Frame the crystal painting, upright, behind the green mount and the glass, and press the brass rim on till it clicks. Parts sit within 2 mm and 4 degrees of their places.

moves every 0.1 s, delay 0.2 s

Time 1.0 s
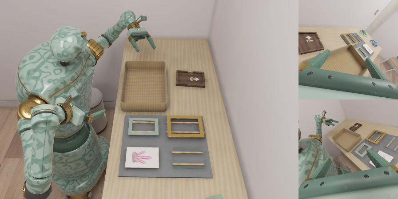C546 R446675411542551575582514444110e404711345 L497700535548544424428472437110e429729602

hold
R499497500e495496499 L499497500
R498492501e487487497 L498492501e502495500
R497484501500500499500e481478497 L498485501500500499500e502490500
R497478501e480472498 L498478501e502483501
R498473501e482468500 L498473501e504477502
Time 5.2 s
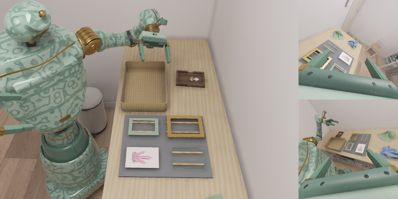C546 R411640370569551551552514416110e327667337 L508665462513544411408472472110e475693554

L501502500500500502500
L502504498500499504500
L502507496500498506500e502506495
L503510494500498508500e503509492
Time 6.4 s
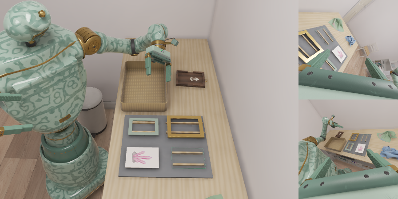C546 R411640370569551551552514416110e327666337 L510684448497549413435433464110e480703542

L488528465507499520500e512511471
L484529462509500520500e513509468
L480529460511500519500e513506466
L476528459513500517500e513503464
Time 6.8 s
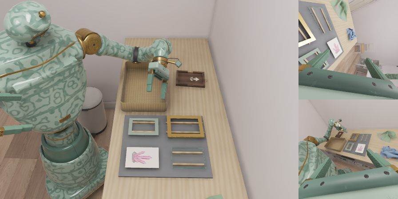C546 R411640370569551551552514416110e327667337 L506695434484555418454422457110e485707530

L473527459515500514500
L471527461516500512500
L469526464517500509500e513495461
L469526467519499506500e514490462
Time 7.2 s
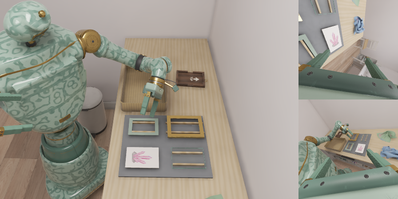C546 R411640370569551551552514416110e327666337 L493708415469568433473426438110e490708513

L471525471520498503500e513486462
L474525476520497499500e511484463
L478525481519496496500e509482465
L484524486518495493500e508480467
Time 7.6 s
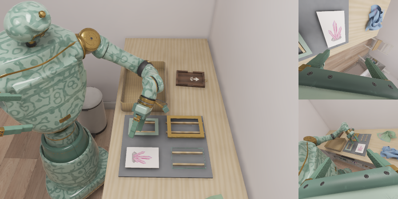C546 R411640370569551551552514416110e327667337 L482718404468582452477444420110e496703497

L490522490518494491500e508477469
L496520493516493488500e507476471
L502518496514492486500e505476474
L507515499513492486500e503477477
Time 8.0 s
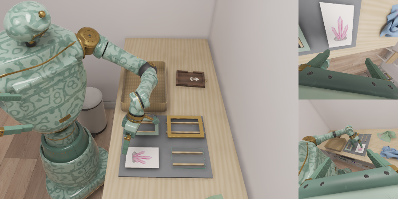C546 R411640370569551551552514416110e327667337 L478728399483595473479470407110e499693483

L511512501511491485500e502477480
L515510502509491485500e502477483
L517507503507492486500e502479485
L518504504506493486500e501481487
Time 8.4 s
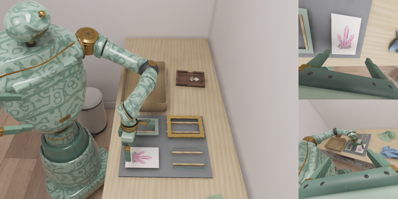C546 R411640370569551551552514416110e327667337 L484735399510599490489491401110e500684474

L517501503505494487500e500484489
L515499503503495490500e499487491
L512499503502496492500e500489494
L509499502502497493500e499491494
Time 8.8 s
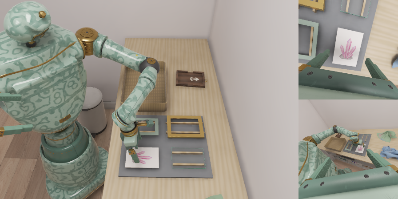C546 R411639370569551551552514416110e327667337 L491735400527596498497499400110e501677470

L506499502501498496500e500494498
L503499501
hold
hold
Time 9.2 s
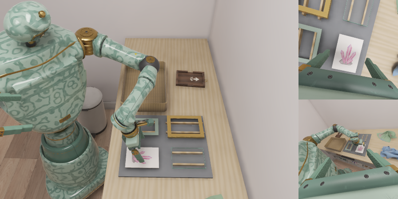C546 R411640370569551551552514416110e327667337 L493735401532595500499500400110e501674468

hold
hold
L499500501500500499500
L499499501
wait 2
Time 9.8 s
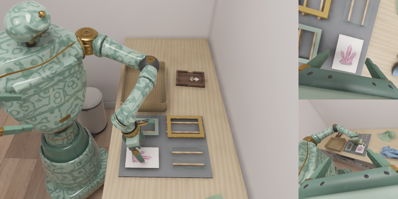C546 R411640370569551551552514416110e327667337 L493736401533595500499500400110e501674468

L500510500e499503499
L500520499500501500500e498504497
L500523498e498504496
L500520498499501499500e498502496
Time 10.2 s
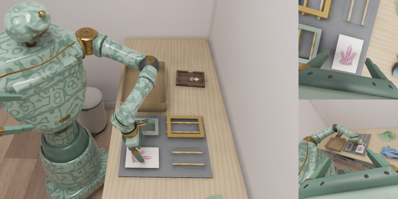C546 R411639370569551551552514416110e327667337 L493738401533595500499500400110e500675468

L499517499e498502497
L500513500e498502498
L500512501e498503497
L499511501e499502498
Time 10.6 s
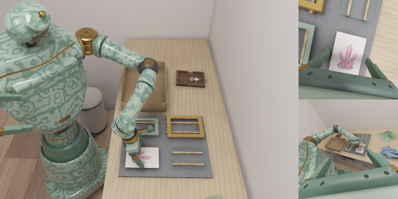C546 R411639370569551551552514416110e327667337 L493747400533594499498499400110e499676466

L499507501
hold
hold
L500499500500500500492
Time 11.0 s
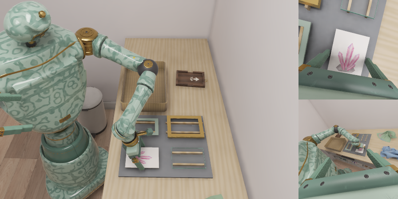C546 R411640370569551551552514416110e327667337 L493750400533594499498499400110e499676466

hold
L500498500
L500492500
L500484502
